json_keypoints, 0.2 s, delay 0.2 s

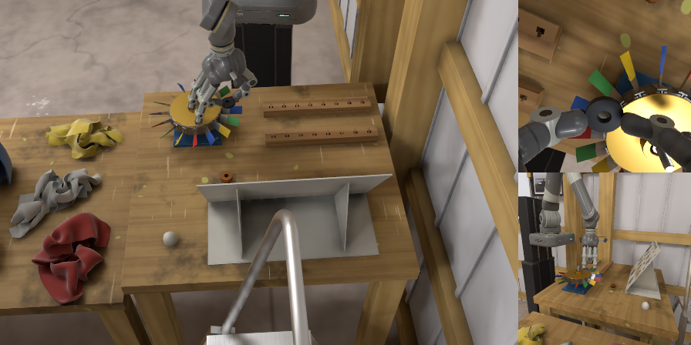R 420 -46 138, 0 1 -100, 46 -89 0, 30, tips 0 -28 158, 30 95 176, 0 25 160, -30 95 176. Base. Camera 1544 160 1217, -63 -7 -77, -8 100 -3
{"arm": {"points": [419.1, -46.6, 257.7, 408.1, -23.4, 137.8, 431.1, -68.0, 137.6], "thumb": [0.0, -28.3, 158.2], "index": [30.3, 95.0, 175.6], "middle": [0.0, 25.2, 160.3], "ring": [-30.3, 95.2, 175.8]}, "base": [0.0, 0.0, 0.000]}

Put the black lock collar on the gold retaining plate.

{"arm": {"points": [401.1, -136.7, 278.9, 392.9, -120.9, 158.9, 409.1, -152.3, 158.9], "thumb": [0.0, -23.1, 155.9], "index": [30.3, 95.6, 175.6], "middle": [0.0, 17.5, 157.1], "ring": [-30.3, 95.9, 175.6]}, "base": [0.2, 0.0, 0.000]}
